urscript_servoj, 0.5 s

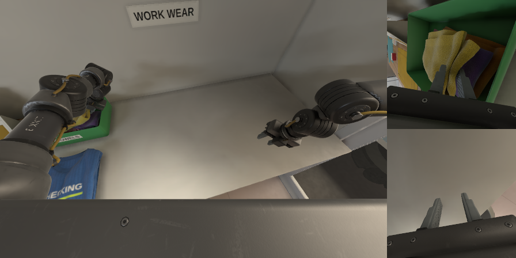R joints 111 56 -126 143 -60 -23 19, 396 -312 180, 29 11 -95, -47 -85 -24, 41. L joints 81 24 -121 26 -76 -19 -71, 624 605 115, -5 72 -69, 14 -68 -72, 24. Torso joints 765. Base. Head 0 56. Camera 121 0 669, 56 0 -83, 0 -100 0
servoj([1.9439, 0.9852, -2.1989, 2.4972, -1.0538, -0.3928, 0.3381]) # right
rq_move(161) # right
servoj([1.4173, 0.4112, -2.1162, 0.4512, -1.3276, -0.3254, -1.2404]) # left
rq_move(200) # left
set_torso([0.765])
set_base([0.000, 0.000, 0.0000])
set_head([-0.0012, 0.9766])

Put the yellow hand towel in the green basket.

servoj([1.4613, 0.4111, -2.0924, 0.5432, -1.4012, -0.3587, -1.1715]) # left
rq_move(193) # left
set_base([0.000, 0.000, 0.0001])
